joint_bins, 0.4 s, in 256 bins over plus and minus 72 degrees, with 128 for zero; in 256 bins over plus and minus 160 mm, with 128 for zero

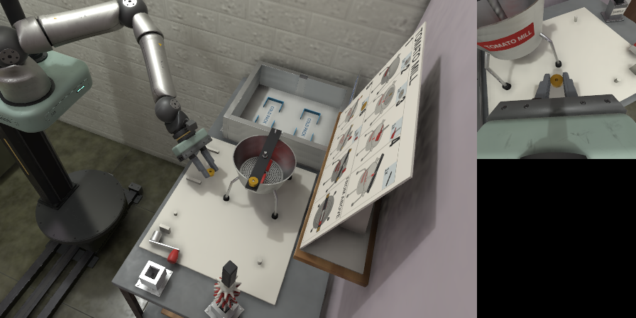R joints -54 82 -70 106 -38 -28 -69, 704 -10 70, 76 -30 -58, -36 -93 0, 25. Torso joints 581. Base. Camera 965 -589 918, -18 60 -78, 93 37 7

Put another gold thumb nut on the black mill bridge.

122 114 123 128 115 122 123 2 129 128 128 128
